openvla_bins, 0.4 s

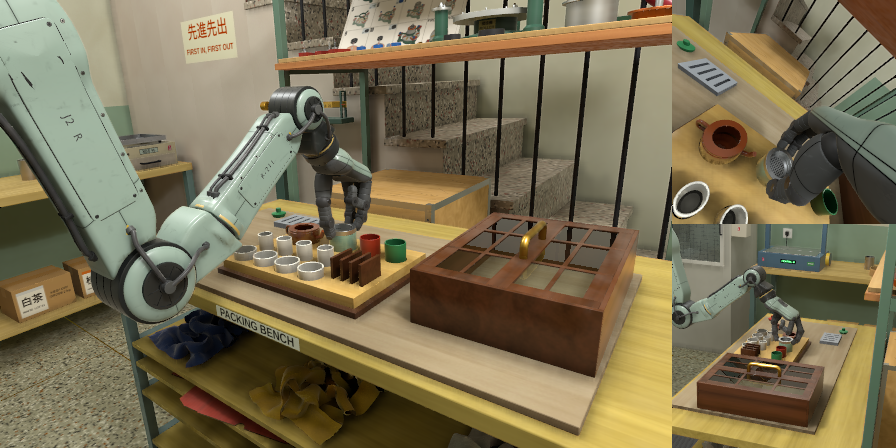R 13 2 897, 6 95 29, 63 -26 73, 50, tips 20 20 149, 31 90 150, 8 88 150, -14 52 67. Base. Camera 351, -5 -96 -29

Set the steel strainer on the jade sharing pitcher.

128 128 128 128 128 128 119 128 124 128 128 131 128 128 131 128 128 128 128 128 128 128
